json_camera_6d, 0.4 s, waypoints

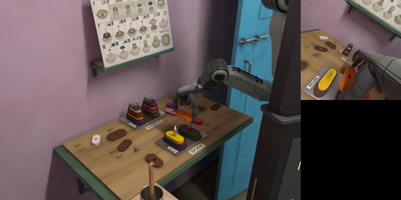R 153 58 1242, -6 92 39, -67 -33 66, 60, tips 19 2 149, 20 108 150, 8 54 76, -13 51 67. Base. Camera 777, -2 -89 -46
{"arm": {"position": [0.153, 0.058, 1.242], "rotation": [-0.739, 0.223, -0.636, -0.671, -0.331, 0.664], "gripper": 0.060, "thumb": [0.019, 0.002, 0.149], "index": [0.020, 0.108, 0.150], "middle": [0.008, 0.054, 0.076], "ring": [-0.013, 0.051, 0.067]}, "base": [0.000, 0.000, 0.000]}

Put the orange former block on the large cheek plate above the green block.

{"arm": {"position": [0.183, 0.053, 1.259], "rotation": [-0.742, 0.221, -0.633, -0.667, -0.334, 0.666], "gripper": 0.045, "thumb": [0.020, 0.028, 0.148], "index": [0.021, 0.085, 0.150], "middle": [0.008, 0.053, 0.076], "ring": [-0.013, 0.051, 0.067]}, "base": [0.000, 0.000, 0.000]}
